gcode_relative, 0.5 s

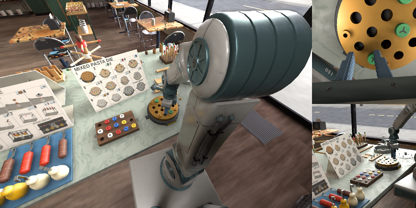R 354 -54 94, 0 1 -100, 81 -59 -1, 34. Camera -3 127 627, 61 -19 -77, -30 -95 0

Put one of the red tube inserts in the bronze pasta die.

G91 G1 X-8.4 Y111.3 Z-1.5 A-0.3 B0.0 C0.0 S34.4
